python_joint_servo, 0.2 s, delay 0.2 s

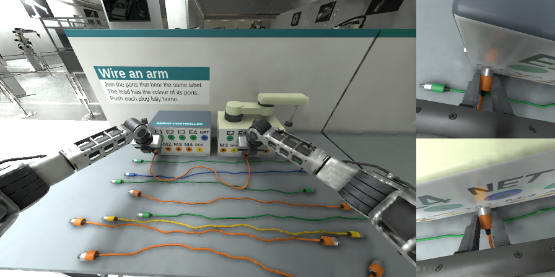R joints 62 23 -65 68 45 -70 40, 631 -152 55, 46 1 -89, 2 -100 0, 20. L joints 62 40 -67 71 54 -64 32, 625 282 55, 46 1 -89, 2 -100 0, 20. Torso joints 460. Base. Head 3 36. Camera 126 4 499, 81 4 -59, 5 -100 0
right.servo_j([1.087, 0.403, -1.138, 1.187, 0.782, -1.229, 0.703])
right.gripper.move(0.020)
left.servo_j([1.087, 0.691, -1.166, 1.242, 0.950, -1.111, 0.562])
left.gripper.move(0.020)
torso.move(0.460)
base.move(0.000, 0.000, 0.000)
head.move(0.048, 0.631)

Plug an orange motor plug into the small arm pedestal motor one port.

right.servo_j([1.099, 0.377, -1.135, 1.124, 0.784, -1.205, 0.673])
right.gripper.move(0.000)
left.servo_j([1.098, 0.661, -1.164, 1.182, 0.953, -1.096, 0.535])
left.gripper.move(0.000)
